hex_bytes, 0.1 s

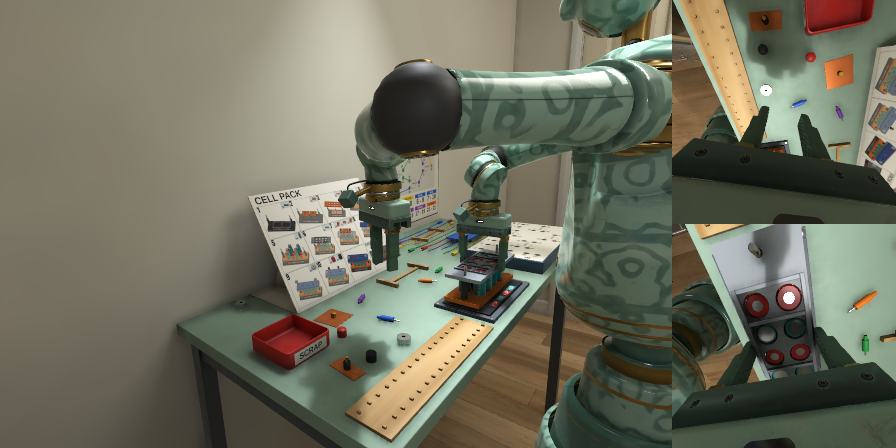R 336 305 840, 0 100 1, -74 0 67, 80. L 83 232 674, 1 100 0, -42 0 91, 42. Base. Camera 388, -1 22 97, 100 5 0

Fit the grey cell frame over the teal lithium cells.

7F48098148008008005E28008008008008008009F0800800800
